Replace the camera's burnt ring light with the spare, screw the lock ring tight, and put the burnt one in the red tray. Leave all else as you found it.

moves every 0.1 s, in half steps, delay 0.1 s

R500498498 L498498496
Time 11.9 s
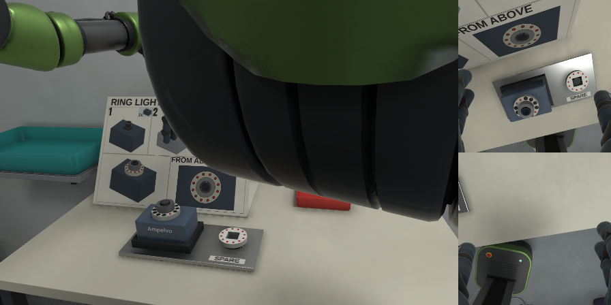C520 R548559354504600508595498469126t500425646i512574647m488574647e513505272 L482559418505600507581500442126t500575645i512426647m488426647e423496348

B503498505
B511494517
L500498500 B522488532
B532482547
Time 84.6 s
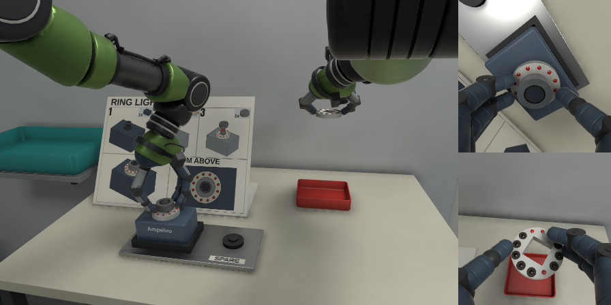C520 R559549438517560578598488488044t500468645i512522645m488537647e534499313 L466586400499600502433501426044t500531645i512471646m488471646e438490347

L499496496499366498500
L501496498499366498500
L501498496499366496500
L501498498499366496500
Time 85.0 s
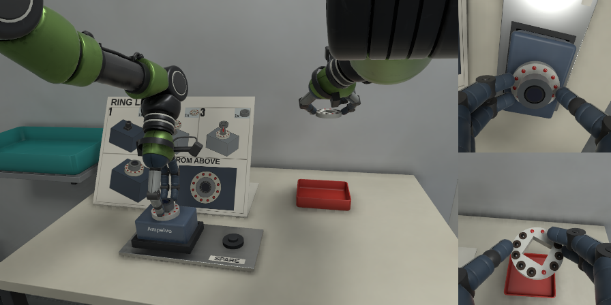C520 R559549438517560578598488488044t500468645i512522645m488537647e534499312 L466585400498600501498501400044t500531645i512470646m488471646e433492347

L499498498501366496500
L501498498501366496500
L501498498501366496500
L501498498501364496500
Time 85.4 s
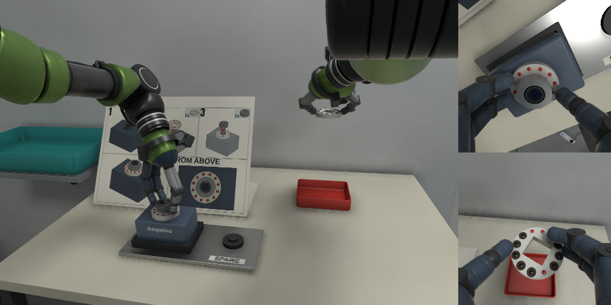C520 R559549438517560578598488488044t500468645i512522645m488537647e534499313 L466585400499600500579501439044t500531645i512470646m488471646e423502333

L500498500502364499500
L500498500502366499500
L500496500504366499500
L500496500504374499500
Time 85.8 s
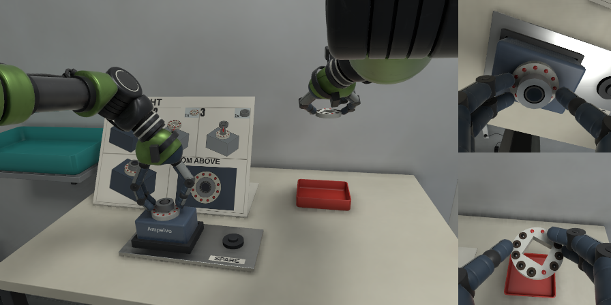C520 R559549438517560578598488488044t500468645i512522645m488537647e534498313 L466586400499600498598502518044t500531645i512470646m488471646e418507319

L500498500504384499500
L501498502504400499500
L501496502504434499500
hold
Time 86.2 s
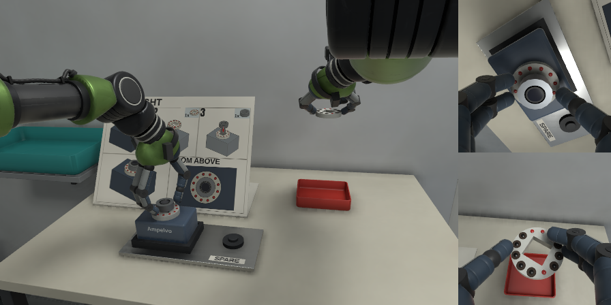C520 R559549438517560578598488488044t500468645i512522645m488537647e534498313 L466585400500600498564501576044t500531645i512470646m488471646e417508313

hold
hold
hold
L499498498502502499500t500496500i500504500m500505500
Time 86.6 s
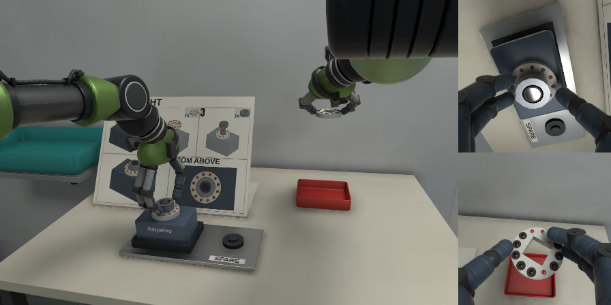C520 R559549438517560578598488488044t500468645i512522645m488537647e534498313 L466585401500600500558501581044t500531645i512470646m488471646e417508312

Lt500489500i500511500m500511500
hold
L499500498500502500500t500499500i500501500m500501500
Lt500497499i500501499m500503499
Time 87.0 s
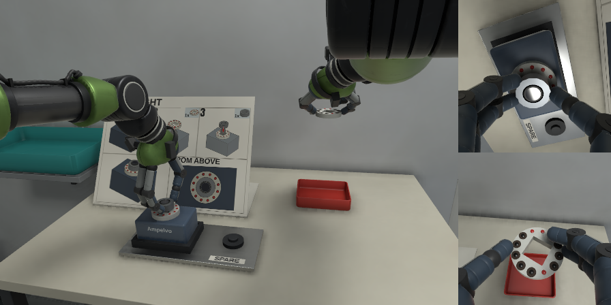C520 R559549437517560578598488488044t500468645i512522645m488537647e534498313 L466585401500600500559499581030t500524645i512478647m488477647e417508312

Lt500491497i500505498m500507497
Lt500492497
L501498498500504500500t500491498i500507499m500509498
L501498498500522500500
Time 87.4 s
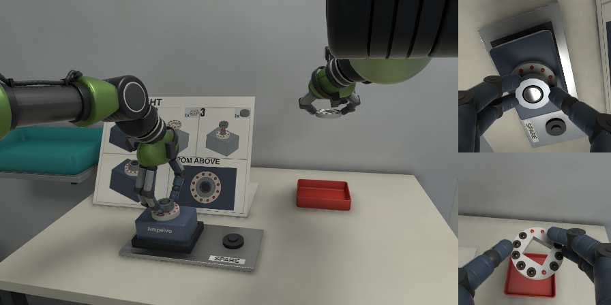C520 R559549438517560578598488488044t500468645i512522645m488537647e534498313 L466585401500600500560500580028t500523644i512478646m488478646e417508312

L499498498500544500500
L499498498500572500500
L499500498500596500500i500506498
L501500498501614498500t500490497
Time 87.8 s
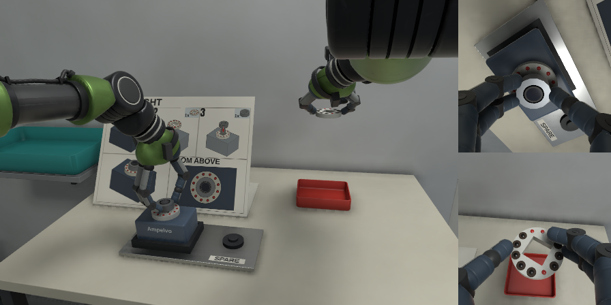C520 R559549437517560578598488488044t500468645i512522645m488537647e534498313 L466585401499600500586501552028t500523645i512479646m488478646e417508315

L499500498501626498500t500489496i500507497m500509497
L499500498501632498500t500487496i500508498m500510497
L499498498498634499500t500487495i500509497m500511496
L499498498498634499500
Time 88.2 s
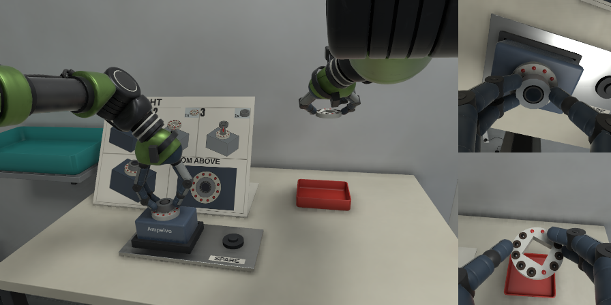C520 R559549438517560578598488487044t500468645i512522645m488537647e534498313 L467585400500600501597500475027t500523645i512479646m488478646e420504327

L499498498498634499500
L499498498498634499500t500487496m500511497
L498498499498634501500
L496498499499634502500
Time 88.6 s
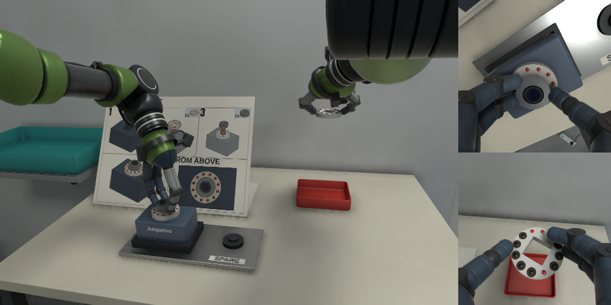C520 R559549438517560578598488487044t500468645i512522645m488537647e534499313 L467585400501600500547499412027t500523644i512479646m488478646e427497341

L496498499499634502500
L496498499499634502500
L498498499499634502500
L498498499501636502500
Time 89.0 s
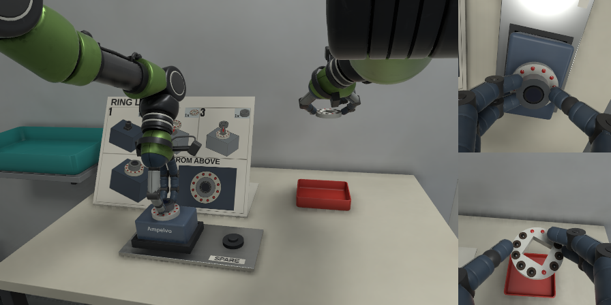C520 R559549438517560578598488487044t500468645i512522645m488537647e534499313 L466585400501600499467499406027t500523644i512479646m488479646e436490349

L498498499501636502500
L498498499501636502500
L498498501501636502500
L498498501502636501500
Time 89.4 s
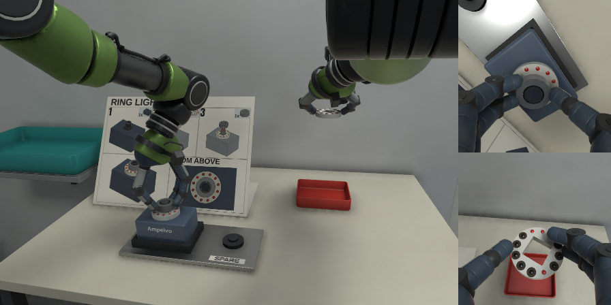C520 R559549438517560578598488488044t500468645i512522645m488537647e534499313 L466585400500600498408500461027t500523644i512479646m488478646e439493342

L498498501504636501500
L498498501504634501500
L499498502504634501500
L499498502504636501500
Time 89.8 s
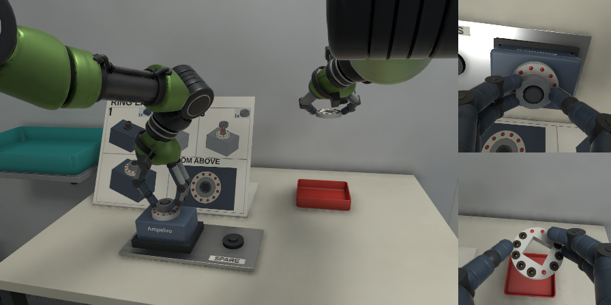C520 R559549438517560578598488488044t500468645i512522645m488537647e534499313 L466586400500600498409500541027t500523644i512479646m488478646e433501328

L500498500504636499500
L500498500504636499500
L500498500504636499500
L500498500504628499500
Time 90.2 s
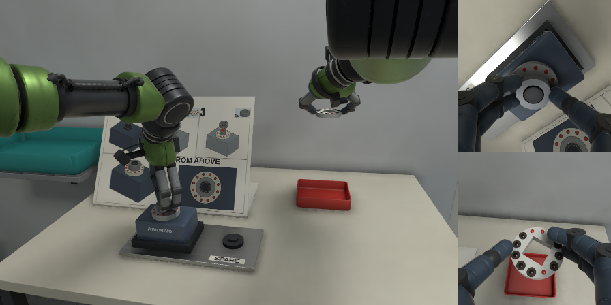C520 R559549438517560578598488488044t500468645i512522645m488537647e534498313 L466586400499600498459501591027t500523644i512479646m488479646e425506319

L501498498503618497500
L500498500503600497500
L500498500505566497500
hold
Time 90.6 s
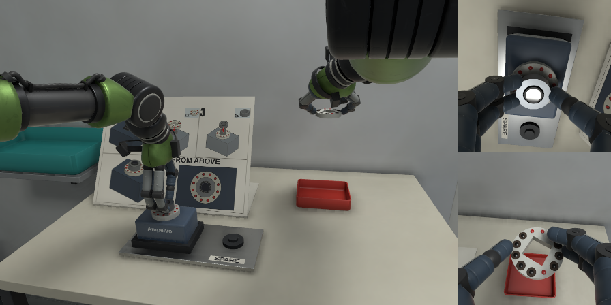C520 R559549438517560578598488488044t500468645i512522645m488537647e534498313 L466586401499600499531501595027t500523644i512479646m488478646e418508312

L500498500
Lt500489497i500507498m500509497
Lt500492498i500505499m500508498
hold
Lm500508498
Lt500496499i500503499m500504499
Lt500501500i500500499m500501500
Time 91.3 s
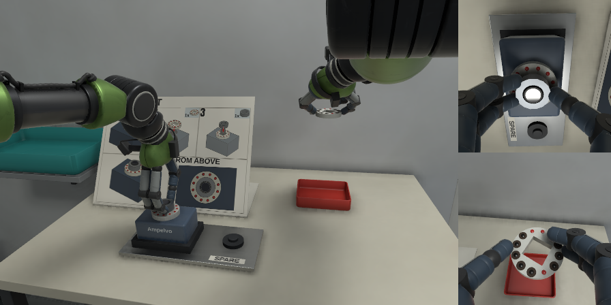C520 R559549438517560578598488488044t500468645i512522645m488537647e534498313 L466585401500600501534499594028t500523645i512479646m488478646e418508311

L500498500500486500500t500502500i500499500m500499500
L498498499500466500500t500503500i500497500m500497500
L498500499500438500500t500504500i500496500m500496500
L499500498500412500500t500504500i500494500m500495499
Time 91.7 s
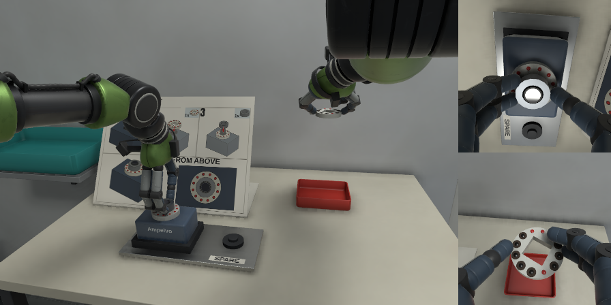C520 R559549438517560578598488488044t500468645i512522645m488537647e534498313 L466586401500600500517500599034t500526645i512476646m488475647e419508312

L498498499500392500500m500496500
L498498499502378501500t500502501i500497501
L500498500502370501500t500502501
L498498499501366502500
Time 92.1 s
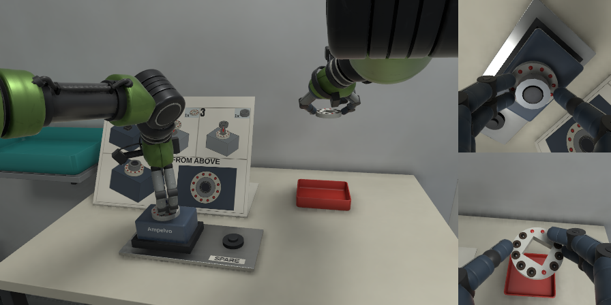C520 R559549438517560578598488487044t500468645i512522645m488537647e534498313 L466586401500600500448500585042t500530645i512471646m488471647e425506319

L499496498499366502500
L499496498499366502500
L499498498498366501500
L497498497498366499500
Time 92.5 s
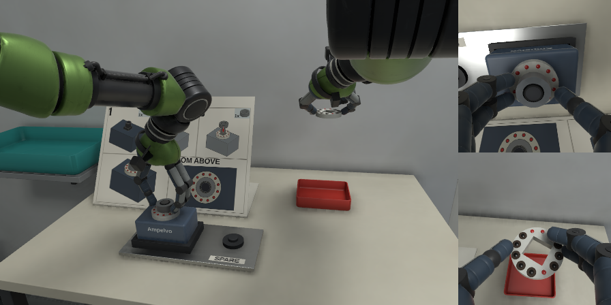C520 R559549438517560578598488487044t500468645i512522645m488537647e534498313 L466586401500600501402500519042t500530646i512471647m488471647e435499332

L497498495498366499500i500499500
L497498495498366499500
L497496495496366499500
L497496495496366499500
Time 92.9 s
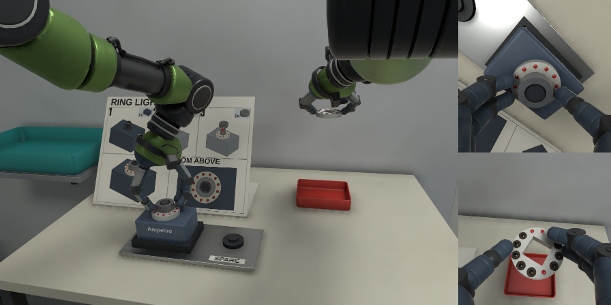C520 R559549438517560578598488488044t500468645i512522645m488537647e534499313 L466586401499600501419500441043t500530646i512470647m488471647e439491345

L499496496497366497500
L499498496499366498500
L499498496499364498500
L499498496499364498500
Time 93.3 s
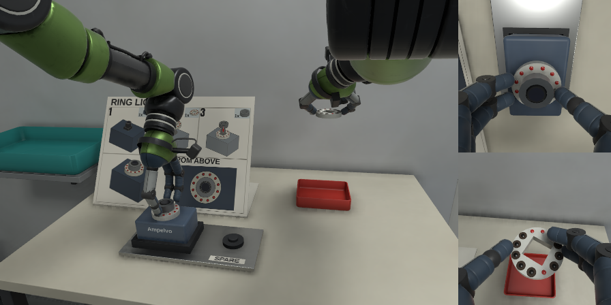C520 R559549438517560578598488488044t500468645i512522645m488537647e534499312 L466586401499600500479500402043t500530646i512470647m488471647e436490349

L501498496499364496500
L501498496501366496500
L501498496501366496500
L501498498501366496500
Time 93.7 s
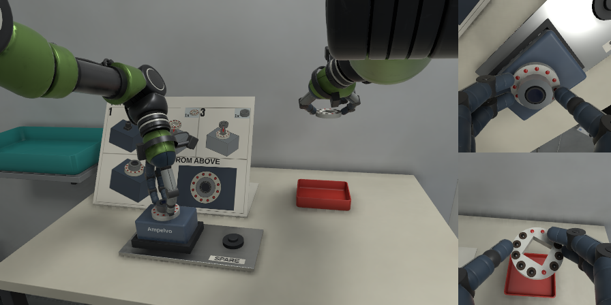C520 R559549438517560578598488488044t500468645i512522645m488537647e534499312 L466586400499600500566500425043t500530646i512470647m488471647e425499338

L501498498501366496500
L500498500503364497500
L500498500503364497500
L501498498502366499500
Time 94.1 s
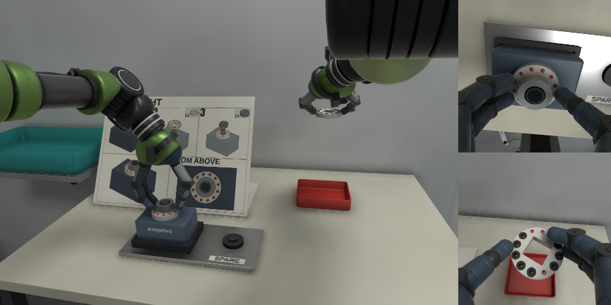C520 R559549438517560578598488488044t500468645i512522645m488537647e534498313 L466586401499600499600501499043t500530646i512470647m488471647e419506323

L501498498502370499500
L500498500504382499500
L500498500504392499500
L501496502505420497500
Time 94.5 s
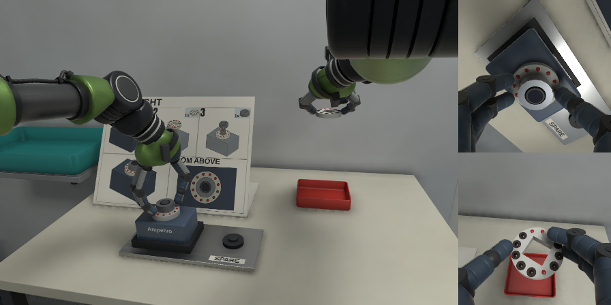C520 R559549438517560578598488488044t500468645i512522645m488537647e534498313 L466586400499600499574501567043t500530646i512470647m488471647e417508314

L502496501505454497500
hold
hold
hold
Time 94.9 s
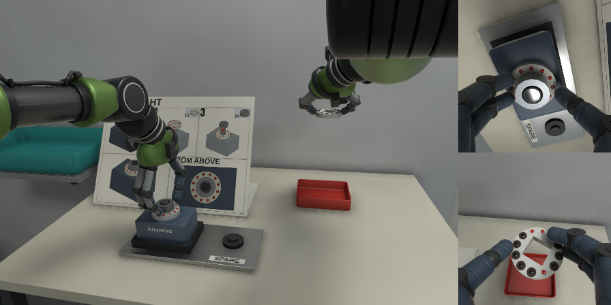C520 R559549438517560578598488488044t500468645i512522645m488537647e534498313 L466585401501600501559499581043t500530646i512470647m488471647e417508312

Lt500499500i500501500m500501500
L501500498499502502500t500490500i500509500m500509500
Lt500498500i500502500m500502500
Lt500493498i500506499m500506499
L499498498t500494500i500505500m500505500
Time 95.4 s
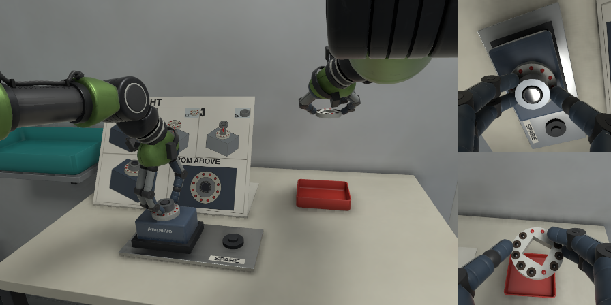C520 R559549438517560578598488488044t500468645i512522645m488537647e534498313 L467586401500600500559500580034t500525646i512475647m488475647e417508312

L499498498500502500500t500495500m500505500
Lt500499500i500501500m500501500
Lt500494497i500505498m500505498
L498498499500504500500t500488495i500510496m500509496
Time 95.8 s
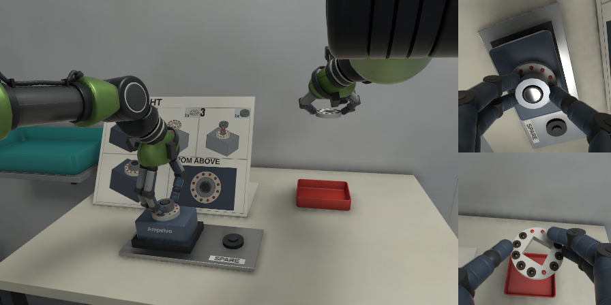C520 R559549438517560578598488488044t500468645i512522645m488537647e534498313 L467585401500600500560500580030t500523645i512476647m488477647e417508312

L498498499500520500500t500486494i500511496m500511496
L499498498500542500500t500486495i500512497m500511497
L499498498500572500500
L499498498500596500500
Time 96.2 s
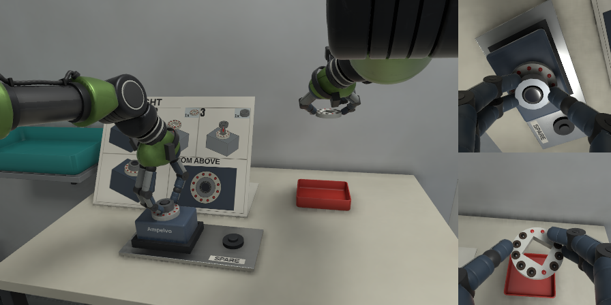C520 R559549438517560578598488488044t500468645i512522645m488537647e534498313 L467586401499600500572501569027t500522644i512477646m488478646e417508313

L499498498500616500500
L499498498499626498500
L499498498499632498500
L499498498499634498500
